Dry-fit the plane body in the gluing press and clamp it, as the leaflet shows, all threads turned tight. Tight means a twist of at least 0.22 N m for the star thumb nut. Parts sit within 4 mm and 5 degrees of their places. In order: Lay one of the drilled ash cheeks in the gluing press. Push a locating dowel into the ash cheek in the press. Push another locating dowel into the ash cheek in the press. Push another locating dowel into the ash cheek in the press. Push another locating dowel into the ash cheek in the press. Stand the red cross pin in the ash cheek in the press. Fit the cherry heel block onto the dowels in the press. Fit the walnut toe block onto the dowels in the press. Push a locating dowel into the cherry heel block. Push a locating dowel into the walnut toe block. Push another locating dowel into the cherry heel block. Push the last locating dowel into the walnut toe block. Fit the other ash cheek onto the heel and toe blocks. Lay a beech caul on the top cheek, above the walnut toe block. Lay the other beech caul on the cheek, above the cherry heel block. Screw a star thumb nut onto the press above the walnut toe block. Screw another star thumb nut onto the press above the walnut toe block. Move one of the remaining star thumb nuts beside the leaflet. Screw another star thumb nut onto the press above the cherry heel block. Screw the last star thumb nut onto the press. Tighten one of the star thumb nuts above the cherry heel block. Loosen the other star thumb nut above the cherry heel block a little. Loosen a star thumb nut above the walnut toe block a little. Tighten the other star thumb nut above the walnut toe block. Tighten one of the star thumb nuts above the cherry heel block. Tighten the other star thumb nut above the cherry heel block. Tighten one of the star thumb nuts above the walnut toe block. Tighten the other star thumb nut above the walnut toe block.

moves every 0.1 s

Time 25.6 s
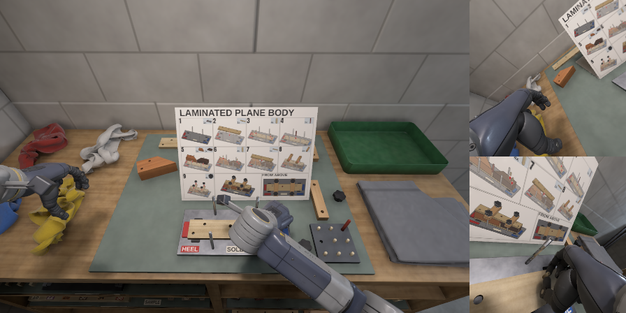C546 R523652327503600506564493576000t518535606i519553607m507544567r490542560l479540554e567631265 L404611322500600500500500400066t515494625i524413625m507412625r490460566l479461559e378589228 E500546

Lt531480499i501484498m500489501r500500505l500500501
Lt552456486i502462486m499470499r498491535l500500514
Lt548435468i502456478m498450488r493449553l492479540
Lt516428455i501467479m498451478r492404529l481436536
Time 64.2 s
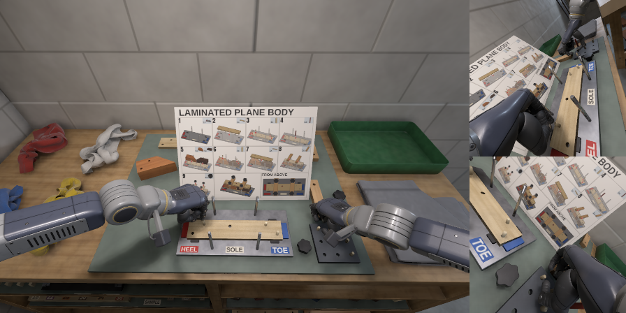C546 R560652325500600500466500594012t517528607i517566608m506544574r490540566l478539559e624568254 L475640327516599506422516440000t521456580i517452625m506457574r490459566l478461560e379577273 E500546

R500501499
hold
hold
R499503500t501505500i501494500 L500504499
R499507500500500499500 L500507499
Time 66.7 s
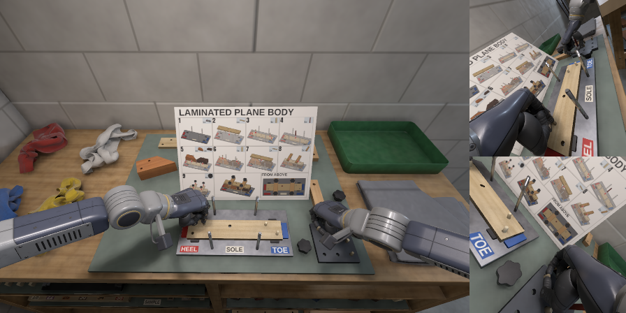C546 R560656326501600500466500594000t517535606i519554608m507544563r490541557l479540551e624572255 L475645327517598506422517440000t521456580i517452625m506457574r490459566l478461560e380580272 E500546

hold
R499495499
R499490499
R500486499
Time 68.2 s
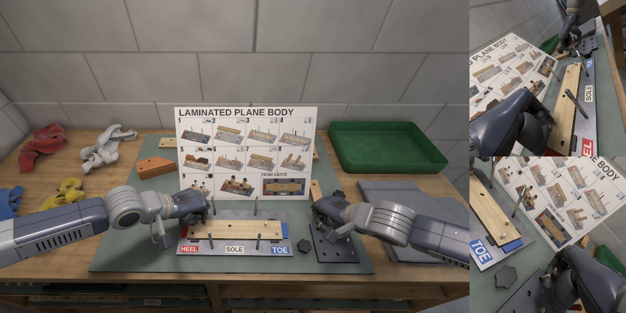C546 R560650326501600500466500594000t518535606i519554608m507545562r490542556l478541551e624567255 L475645327517598506422517440000t521456580i517452625m506457574r490459566l478461560e380580272 E500546

R491495499t501508497i502490494l500501500 L497497499e499493502
R481490498t501509496i502489493r500501500 L493492499i500501500e496486500
R469485498500501501500t501510496i502488493e495509517 L485490499e493480495
R461481497501501501500e492513525 L475492499e490475488
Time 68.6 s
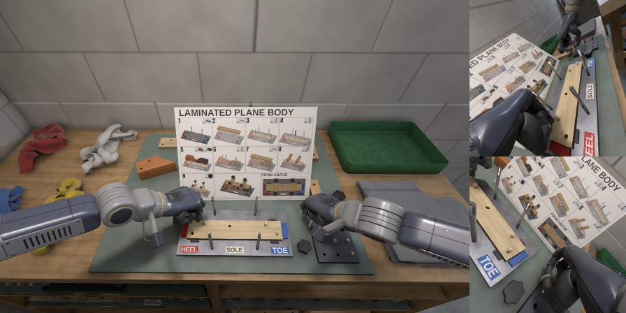C546 R550645325500600500467500594000t518535606i520553608m507545562r490543556l478542551e623570259 L470643327516599506422516440000t521456580i517453624m506457574r490459566l478461560e378575271 E500546

R456478497t501511495e488515532 L464493499
R454477497501501500500e484515539 L457492500
R452478497e478513546 L456492500
R452479497501501501500e472510548 L460492500
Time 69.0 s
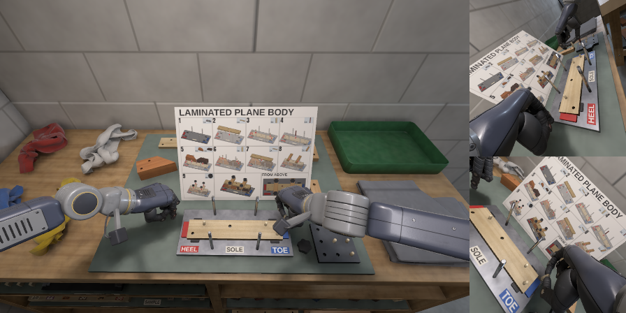C546 R530635325499600501468499595000t517535606i520553609m507545562r490543556l478542551e616576275 L452639327516599506422516439000t521456580i517453624m506457574r490459566l478461560e373569258 E500546

R452481497e466510548 L467494499
R451484497500501501500e460510548 L476495499
R450489497500502501500e453508547 L488497499
R450492497501501501500e449508541
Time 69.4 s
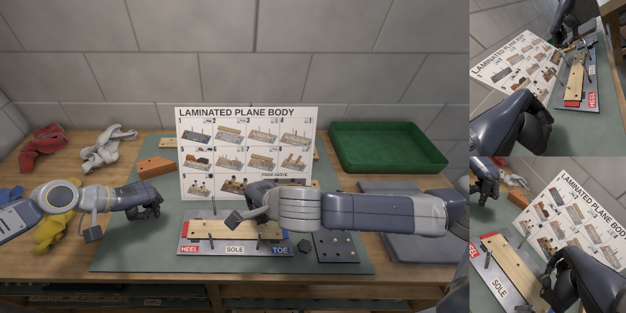C546 R508629324498600502471498596000t517535606i520553609m507545562r490543556l478542551e599580296 L444638327516598506422516440000t521456580i517453624m506457574r490459566l478461560e372572249 E500546

R449495496501501501500e447508535
R449498496501501501500e444506530
R449499496501501501500e444505524
R450501496501501501500e447504518
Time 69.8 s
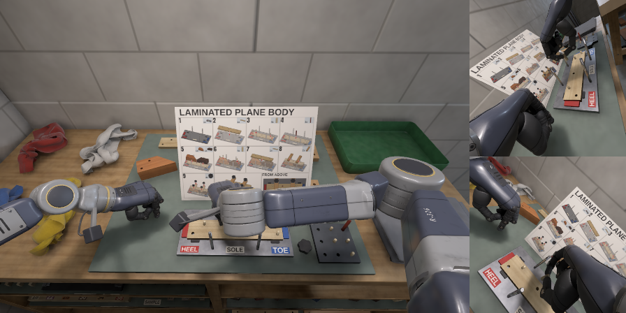C546 R486628323497600503472497596000t517535606i520553609m507545562r490543556l478542551e575582309 L444638327516599506422516440000t521456580i517453624m506457574r490459566l478461560e372572249 E500546

R457506497e454504511
R465511497501500501500e464506505 L501500499
R474518498e474510500
R482525498t502511495i501489492e483511498
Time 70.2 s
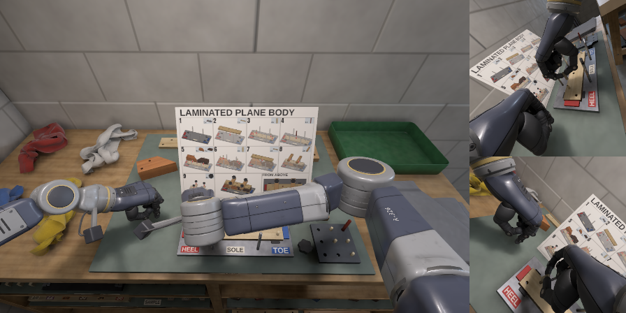C546 R471635322496600503473496596000t517535606i520553609m507545562r490543556l478542551e559585312 L444638327516599506422516440000t521456580i517453624m506457574r490459566l478461560e372572249 E500546

R490529498501500501500
R495530499
R499525499
R501517499
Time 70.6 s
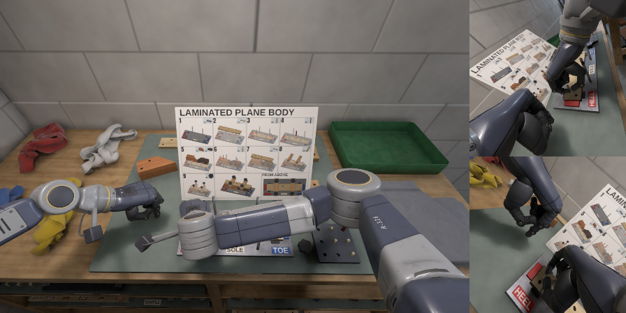C546 R469647322496600504473495596000t517535606i520553609m507545562r490543556l478542551e556591310 L444638327516599506422516440000t521456580i517453624m506457574r490459566l478461560e372572249 E500546

R501508499
hold
R501500499
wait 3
R502499499
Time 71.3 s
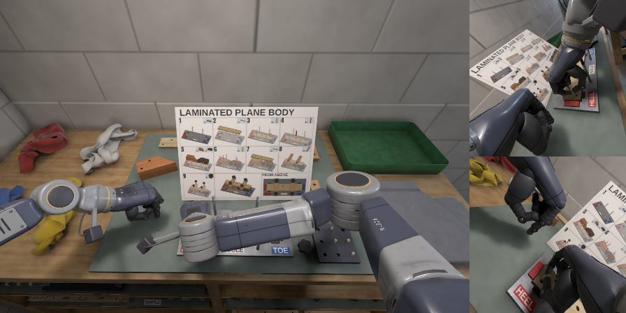C546 R469648322496600504473495596000t517535606i520553609m507545562r490543556l478542551e556593310 L444638327516599506422516440000t521456580i517453624m506457574r490459566l478461560e372572249 E500546

hold
R502499499
hold
hold
Rt503511495
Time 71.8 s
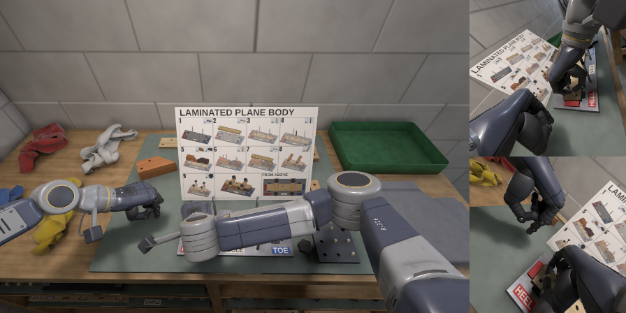C546 R469648322496600504473495596000t518535606i520553609m507545562r490543556l478542551e556593310 L444638327516599506422516440000t521456580i517453624m506457574r490459566l478461560e372572249 E500546

R501499498
R501500497500500499500e497497502
R501501497e497497502
R501503498
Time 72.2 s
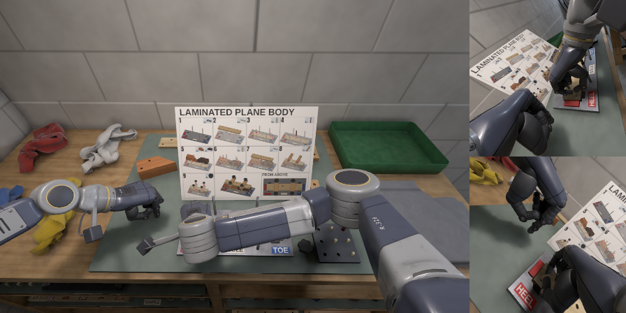C546 R469648321497600504473495596000t518535606i520553609m507545562r490543556l478542551e555592310 L444638327516599506422516440000t521456580i517453624m506457574r490459566l478461560e372572249 E500546

R501503499
R501504499
R501503499
hold
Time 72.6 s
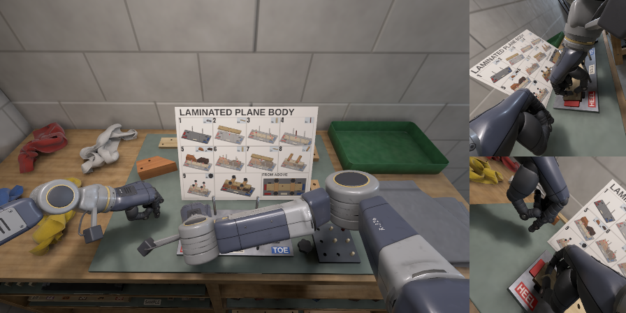C546 R469650321497600504473495596000t519535606i520553608m507545562r490543556l478542551e555592310 L444638327516599506422516440000t521456580i517453624m506457574r490459566l478461560e372572249 E500546

hold
R501498499
R501494499
R501490499
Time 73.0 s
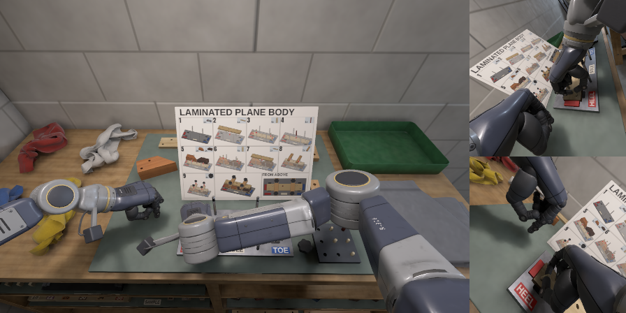C546 R469648321497600504473495596000t519535606i520553608m507545562r490543556l478542551e555592310 L444638327516599506422516440000t521456580i517453624m506457574r490459566l478461560e372572249 E500546

R501490499
R501494499
hold
hold
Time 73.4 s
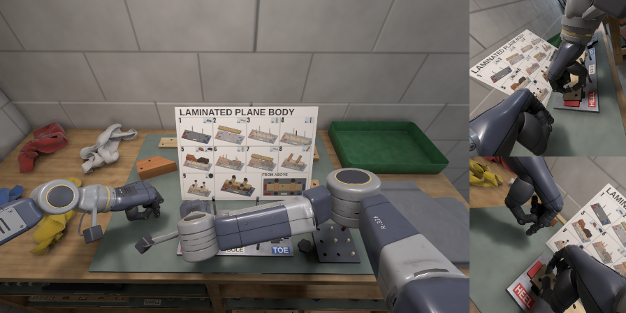C546 R469646321497600504473495596000t519535606i520553608m507545562r490543556l478542551e555591310 L444638327516599506422516440000t521456580i517453624m506457574r490459566l478461560e372572249 E500546

R501500500501501498500
R501501500501501496500
R501502499501500495500
R500502499501499494500
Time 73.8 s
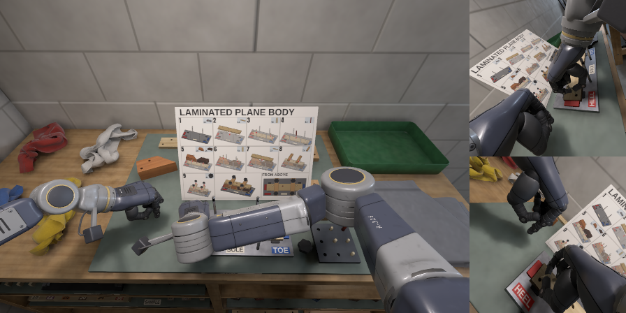C546 R469647321503600505473496596000t519535606i520553608m507545562r490543556l478542551e553591311 L444638327516599506422516440000t521456580i517453624m506457574r490459566l478461560e372572249 E500546

R501503499501500493500
R500502499501500494500e488494502
R500501499501500496500
R501501499500500497500
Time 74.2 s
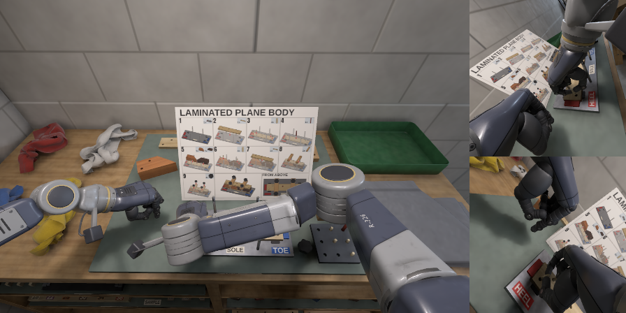C546 R469648321511599506472497596000t519535606i520553608m507545562r490543556l478542551e548589311 L444638327516599506422516440000t521456580i517453624m506457574r490459566l478461560e372572249 E500546

hold
hold
R501499499501500501500
R501500499501500502500
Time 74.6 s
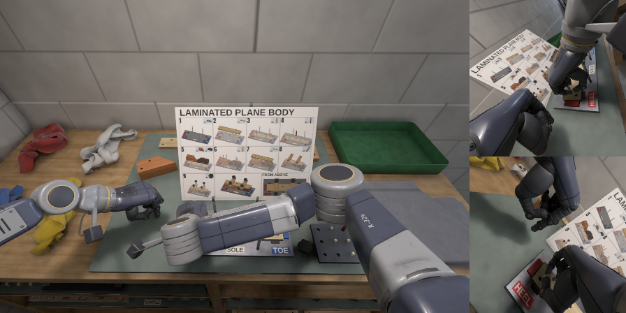C546 R470648322511599506472497596000t519535606i520553608m507545562r490543556l478542551e548589311 L444638327516599506422516440000t521456580i517453624m506457574r490459566l478461560e372572249 E500546

R501500499500501503500
R501500499500501503500
R501501499
R501503499
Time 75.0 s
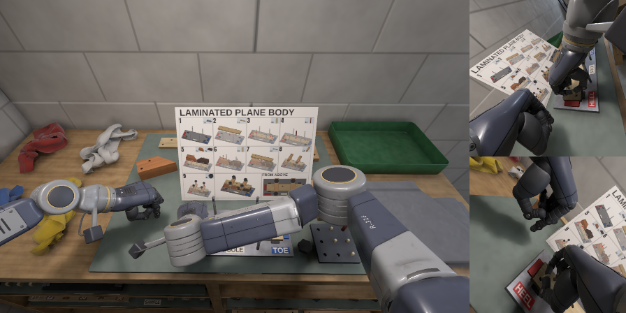C546 R469649322508599507473496596000t519535606i520553608m507545562r490543556l478542551e549590311 L444638327516599506422516440000t521456580i517453624m506457574r490459566l478461560e372572249 E500546

R501504499
R501504499
hold
hold
hold
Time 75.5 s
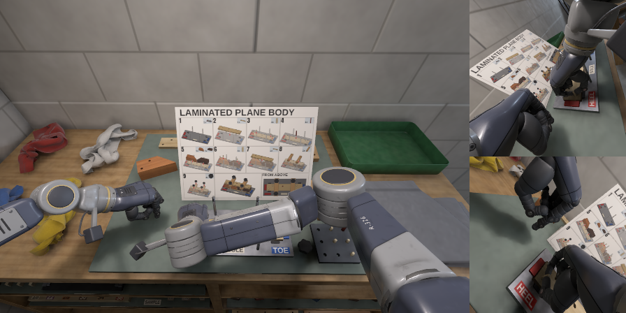C546 R469650322508599507473496596000t519535606i520553608m507545562r490543556l478542551e549591310 L444638327516599506422516440000t521456580i517453624m506457574r490459566l478461560e372572249 E500546

R501501499
R501503499
R501504499
R501505499
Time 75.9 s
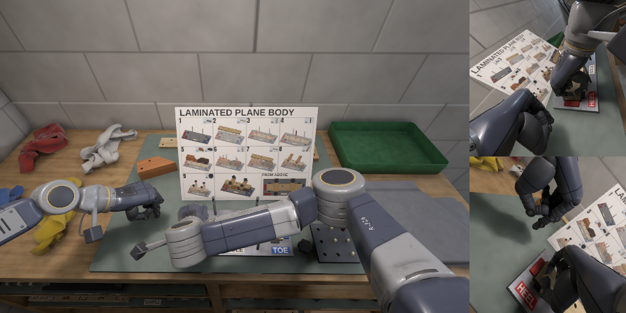C546 R469651322508599507473496596000t519535606i520553608m507545562r490543556l478542551e549591311 L444638328516599506422516440000t521456580i517453624m506457574r490459566l478461560e372572249 E500546

hold
R502504499
hold
hold
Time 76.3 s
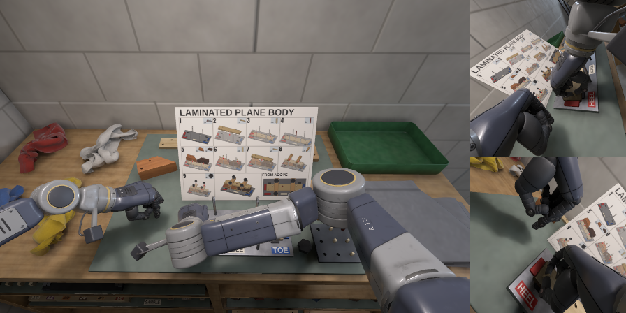C546 R469651322508599507473495596000t519535606i520553608m507545562r490543556l478542551e549591311 L444638328516599506422516440000t521456580i517453624m506457574r490459566l478461560e372572249 E500546

R501500499500500500500
hold
hold
R501500499
R501499499
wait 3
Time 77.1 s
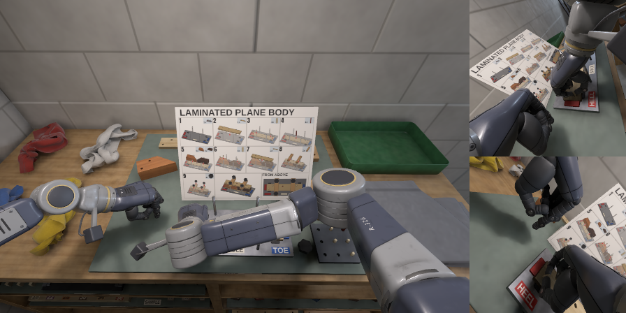C546 R469651322508599507473496596000t519535606i520553608m507545562r490543556l478542551e549591310 L444638327516599506422516440000t521456580i517453624m506457574r490459566l478461560e372572249 E500546

Rt501510495
Rt501505498i501495497
Rt500499500i500500501
Rt500498500i500502500
Rt500497500i500503500
Rt500496500i499504499
R501500499t499492500i498511499m500499503r500498502l500499502
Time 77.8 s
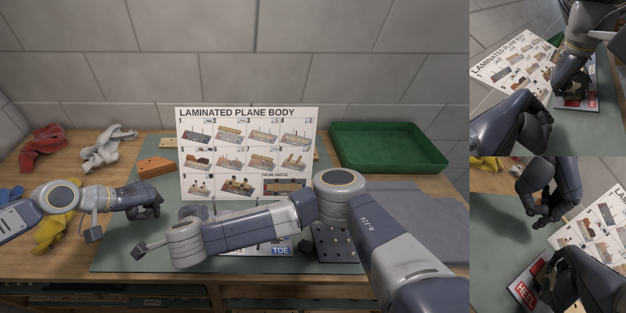C546 R469651322508599507473496596004t519531606i520556608m507545562r490543556l478542551e549591310 L444638327516599506422516440000t521456580i517453624m506457574r490459566l478461560e372572249 E500546

Rt499491501i498513500m500499506r500497504l500499503
Rt498495500i498510500m500500507r500497504l501498506
Rm500500506r500499506l501499504
Rm500500505l500500503
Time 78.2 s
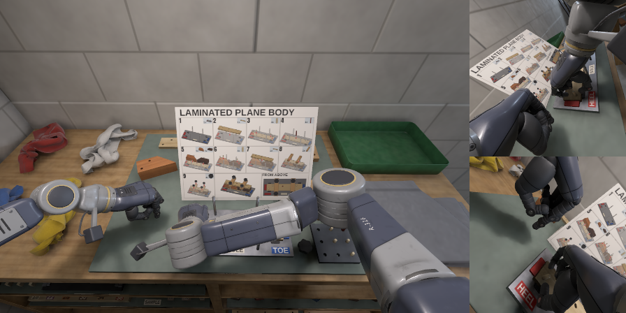C546 R469651322508599507473496596018t517524607i517569608m507544570r490540561l478540556e549591310 L444638327516599506422516440000t521456580i517453624m506457574r490459566l478461560e372572249 E500546

R501495499m500499504r500501503l500500502
R501488499r500500502
R502476499r500500502
R503463499500499500500l500500501e502483507
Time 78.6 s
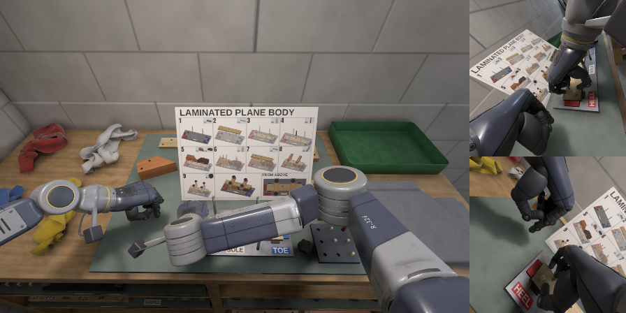C546 R470647322508599507473496596017t517524607i517569608m507543574r490540565l478540558e549590311 L444638327516599506422516440000t521456580i517453624m506457574r490459566l478461560e372572249 E500546

R509459500500498500500e509480508 L506499497
R517463501500496500500e519482506 L513499495
R528472502499493500500l501499501e534486502 L523499492
R539482503499491500500e549490497 L532499490
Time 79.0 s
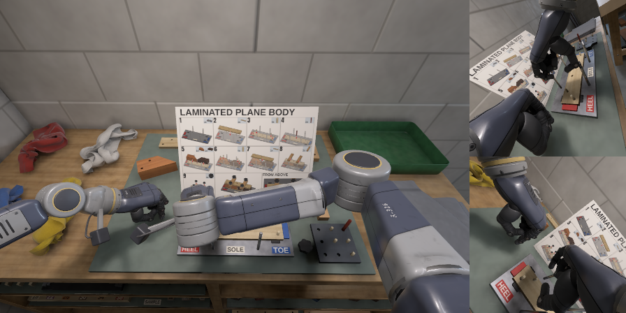C546 R477630322507599507467496594017t517524607i517569608m507543574r490540566l478540559e559582314 L449638326516599506422516440000t521456580i517453624m506457574r490459566l478461560e373569252 E500546

R546490504499489501500e561493489 L535499489
R550497504498488501500e567496480 L535499489
R552499504498487500500e568493472 L530499489
R552500504499487500500e566491464 L523499491
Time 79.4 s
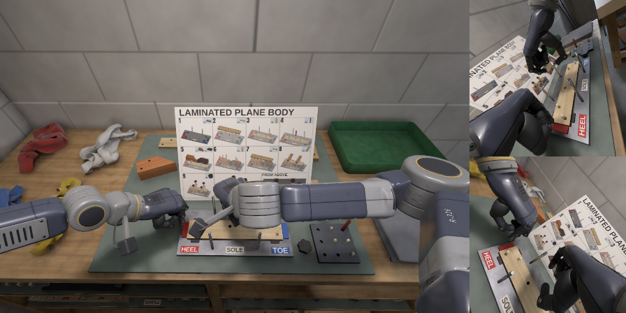C546 R497628324506600506451498587017t517524607i517569608m507543574r490540566l479539560e586579305 L463638321516599506422516440000t521456580i517453624m506457574r490459566l478461560e374561264 E500546

R551501504499488500500e562488458 L515502494
R551502503498488500500e558485452 L508507496
R552503503498487501500e549481448 L503507498
R552504502499487501500e542476447
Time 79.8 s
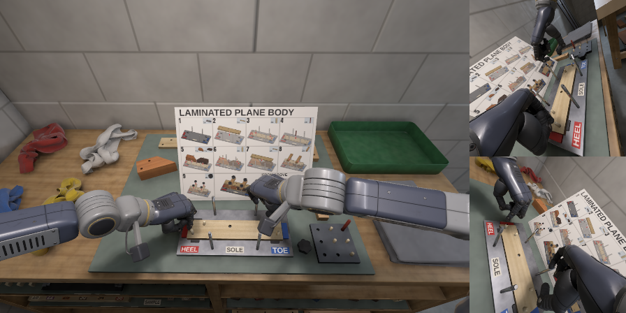C546 R519629326504600504435499576017t517524607i517569608m507543574r490540566l479539560e611573285 L467640320516599506422516440000t521456580i517453624m506457574r490459566l478461560e375565266 E500546

R552506501499486500500e532473451
R552507500498486500500e523478455
R551507500498486501500e517487458
R550508499499486501500
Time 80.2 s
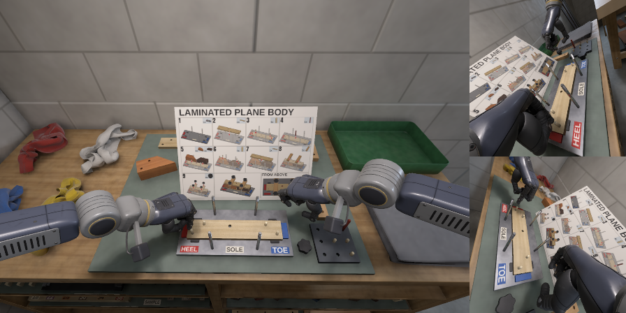C546 R542632327502600503421500561017t517524607i517569608m507543574r490540566l479539560e622563264 L467640320516599506422516440000t521456580i517453624m506457574r490459566l478461560e375565266 E500546

R550509498499486500500
R549509497499485500500
R547508497499486501500e501518479
R544508498499487501500e500512487
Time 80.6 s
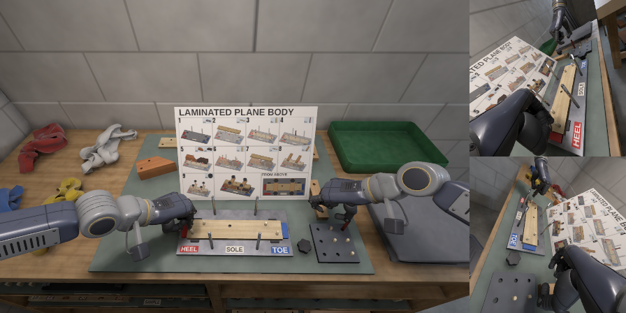C546 R563636326500600502410500544017t517524607i517569608m507543574r490540566l479539560e625570250 L467640320516599506422516440000t521456580i517453624m506457574r490459566l478461560e375565266 E500546

R538507498499488500500
R530506498499491500500
R519507499499494499500
R509509499
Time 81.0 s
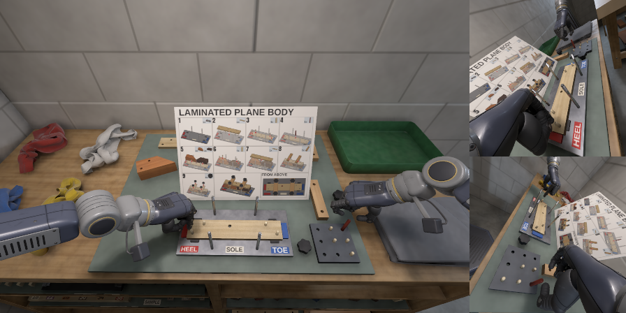C546 R577639326499600500405499532017t517524607i517569608m507543574r490540566l479539560e624574248 L467640320516599506422516440000t521456580i517453624m506457574r490459566l478461560e375565266 E500546

R503508499500498499500
hold
R500500499500500500500
hold
hold
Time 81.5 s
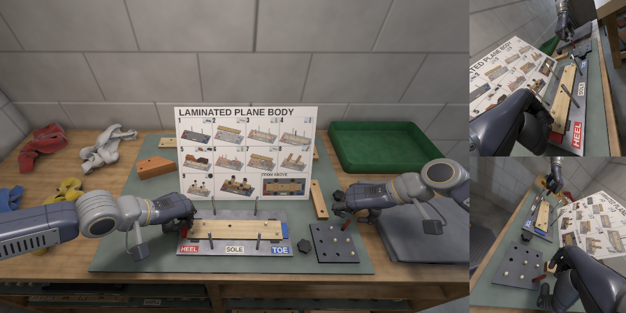C546 R578641326500600500405500530017t517524607i517569608m507543574r490540566l479539560e624576248 L467640320516599506422516440000t521456580i517453624m506457574r490459566l478461560e375565266 E500546

hold
R499500499
R498500499 L499500499
R498499499
hold
L499499499
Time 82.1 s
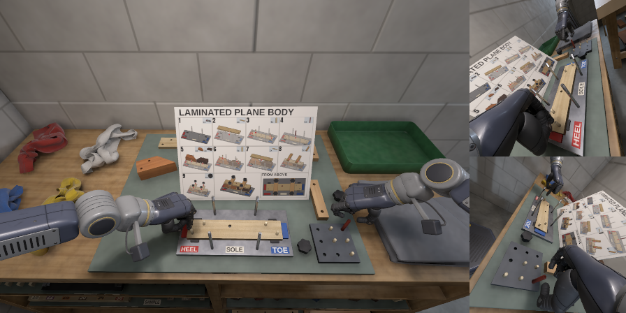C546 R577641326500600500405500531017t517524607i517569608m507543574r490540566l479539560e624576248 L467640320516599506422516440000t521456580i517453624m506457574r490459566l478461560e375565266 E500546

hold
R500500499t501505500i501495500 L500500499
R500503499 L501504499
R500506499i500495500 L501508500
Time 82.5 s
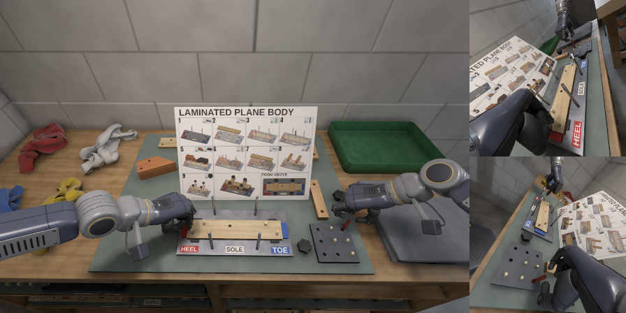C546 R577642326500600500405500531012t517527607i518566608m507543574r490540566l479539560e624576248 L467641320516599506422516440000t521456580i517453624m506457574r490459566l478461560e375566266 E500546

R500508499t500502500i500495500 L500508500
R499509499i501495500 L500507499
R499508499t500502500i501495500e499502503 L499507498
R500506499t500503500i501495500 L499507498
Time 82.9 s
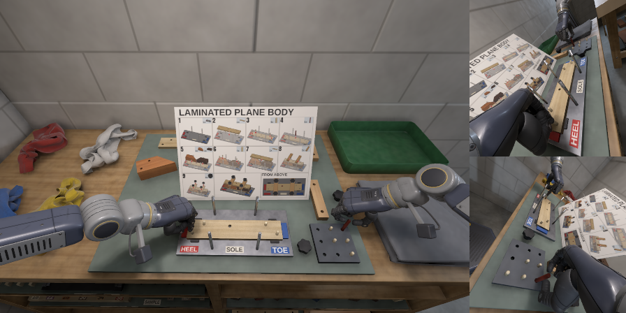C546 R577646326500600500405500531007t517530607i519560608m507543574r490540566l479539560e623578249 L467644321517598506422517440000t521456580i517453624m506457574r490459566l478461560e375569267 E500546

R500503499t500504500i500495500 L498509499
R500501499t500504500i500495500 L496511500
Rt500504500i500495500 L496513500
R499500500t500499499i500499499 L496515500
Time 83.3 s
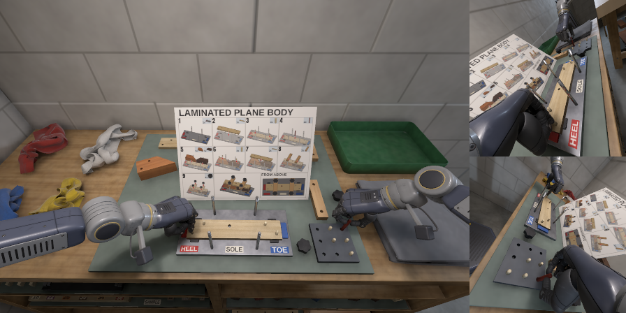C546 R577647326500600500405500531000t517534607i519555608m507543574r490540566l479539560e623578250 L467645321517598507422518440000t521456580i517454624m506457574r490459566l478461560e375570267 E500546

Rt500501498i500498498r500500499l500500499 L495517499i500498501
Rt501504497i501496497m500500497r500500497l500500497 L494518499
Rt501506497i501495497 L494517498i499495502
R499498500m500500497r500500497l501500497 L494517498i499495502
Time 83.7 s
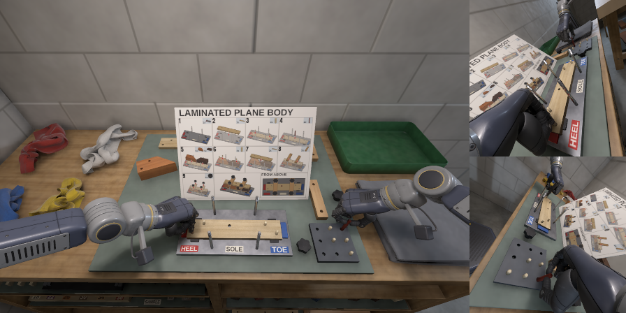C546 R577647326500600500405500531000t518534606i519554608m507543572r490540564l479539557e623579250 L467646322518598507422519440000t521456580i518455623m506457574r490459566l478461560e375571268 E500546

R499494501t500506498i501493497m500500497r500500497
R500490501t500505498m500500497r500500497l501501498 L494516498i499494502
R499486500m500500497r500500497l500500498 L495509498
R499485500m500500497r500500497l500500498 L496504498
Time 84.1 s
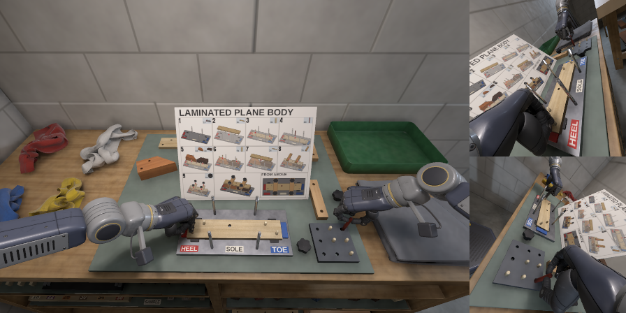C546 R577644326500600500405500531000t518535606i519554608m507543568r490540561l479540555e623577249 L467646322518598507422518440000t521456580i518454624m506457574r490459566l478461560e375570268 E500546

R499490500 L498503499i499495502
R499496500m500500497r500501498l500501498
hold
hold
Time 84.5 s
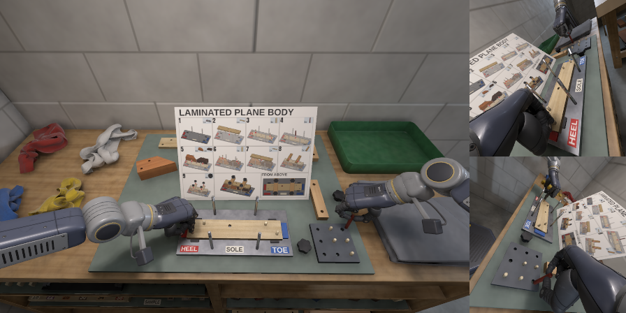C546 R577641326500600500405500531000t518535606i519554608m507543565r491541558l479540552e624576249 L467645321517598506422517440000t521456580i517452625m506457574r490459566l478461560e375570267 E500546

R493495499t500506497i501493495m500501499r499501499l500501499 L498493499
R486489499i502492495e501491505 L498483499
R476485500t501507497m500501499r499501499l500501499e501489509 L500471499i500499500
R468483500500501501500m500501499r500502499e500489513 L500465498i500501500
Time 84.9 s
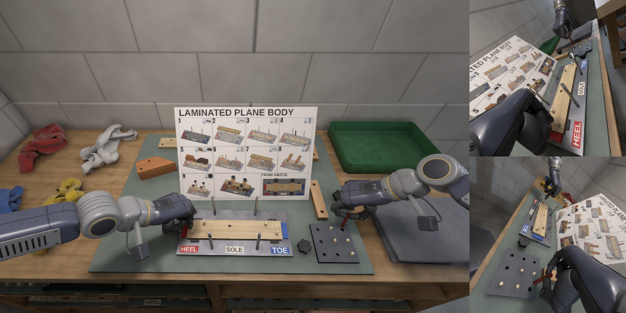C546 R573638326500600500405500531000t518535606i519554608m507544564r490541557l478541551e624573250 L467641320516599506422516440000t521456580i517450625m506457574r490459566l478461560e374565266 E500546

R459479500501501501500e499488517 L500468498i500501500
R454476501501501501500e498488521 L500476498
R451477501501501501500e496486526 L500487499
R449480501501501501500e494484530
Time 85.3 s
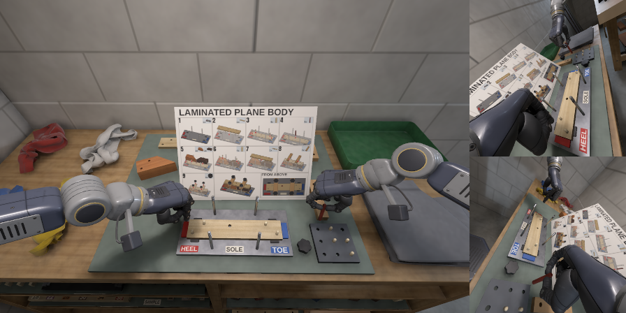C546 R552627327499600501405499532000t518535606i521554608m507545563r490543556l478542551e623567259 L467628320516599506422516440000t521456580i517453624m506457574r490459566l478461560e374556265 E500546

R447485501501501502500e491488533
R446492500501502502500e486491538
R446501499e482490542
R447508499e478494543 Le501497502
